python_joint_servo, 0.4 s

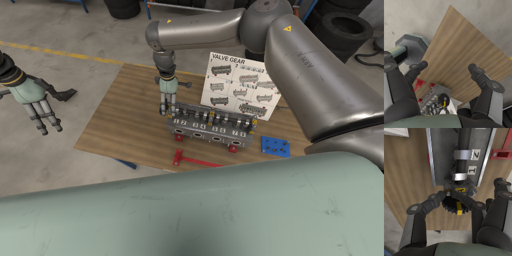R joints 93 -1 -111 69 -71 10 -4, 566 30 201, -1 0 -100, -97 26 0, 9, tips 0 -14 143, 23 90 138, 0 13 145, -23 88 140. L joints 125 65 -130 100 -80 12 -50, 490 453 315, 0 1 -100, 99 16 0, 83, tips 0 52 145, 23 -102 130, 0 -49 146, -23 -102 129. Torso joints 855. Base. Camera 117 -5 780, 44 -6 -90, -13 -99 0
right.servo_j([1.622, -0.012, -1.939, 1.200, -1.243, 0.181, -0.077])
right.gripper.move(0.009)
right.move_thumb(0.000, -0.014, 0.143)
right.move_index(0.023, 0.090, 0.138)
right.move_middle(0.000, 0.013, 0.145)
right.move_ring(-0.023, 0.088, 0.140)
left.servo_j([2.175, 1.135, -2.271, 1.742, -1.394, 0.208, -0.871])
left.gripper.move(0.083)
left.move_thumb(0.000, 0.052, 0.145)
left.move_index(0.023, -0.102, 0.130)
left.move_middle(0.000, -0.049, 0.146)
left.move_ring(-0.023, -0.102, 0.129)
torso.move(0.855)
base.move(0.000, 0.000, 0.000)

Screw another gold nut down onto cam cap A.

right.servo_j([1.666, 0.033, -1.930, 1.283, -1.253, 0.188, -0.051])
right.gripper.move(0.015)
right.move_thumb(0.000, -0.018, 0.144)
right.move_index(0.023, 0.093, 0.137)
right.move_middle(0.000, 0.016, 0.145)
right.move_ring(-0.023, 0.091, 0.138)
left.servo_j([2.177, 1.137, -2.270, 1.745, -1.395, 0.207, -0.869])
left.gripper.move(0.084)
left.move_ring(-0.023, -0.102, 0.130)
